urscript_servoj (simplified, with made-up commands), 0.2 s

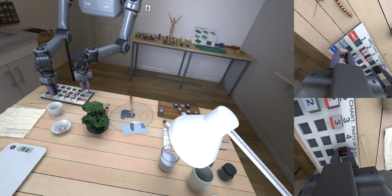R joints 19 -1 -7 68 -33 -87 -49, 520 -157 36, 0 0 -100, 100 -4 0, 24. L joints 13 -6 -26 80 1 -94 64, 470 35 71, 0 0 -100, 62 -79 0, 24. Torso joints 521. Base. Camera 1197 460 616, -80 -1 -59, -11 99 13
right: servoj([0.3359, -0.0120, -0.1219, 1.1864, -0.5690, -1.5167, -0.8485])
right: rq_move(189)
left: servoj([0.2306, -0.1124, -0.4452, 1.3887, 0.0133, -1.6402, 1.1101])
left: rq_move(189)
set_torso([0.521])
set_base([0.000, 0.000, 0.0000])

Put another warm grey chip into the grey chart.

right: servoj([0.3356, -0.0120, -0.1213, 1.1873, -0.5694, -1.5176, -0.8485])
right: rq_move(149)
left: rq_move(254)
